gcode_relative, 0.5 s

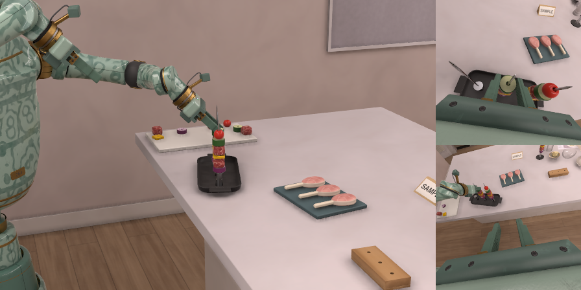R 525 -125 391, 48 52 -70, 74 -68 1, 34. L 640 312 149, 63 32 -71, 44 -90 0, 32. Base. Camera 1447 -1416 734, -40 86 -32, 91 42 -1

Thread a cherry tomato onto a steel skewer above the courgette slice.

T2 G91 G1 X-9.2 Y-4.3 Z4.4 A0.0 B0.0 C0.0 S42.9
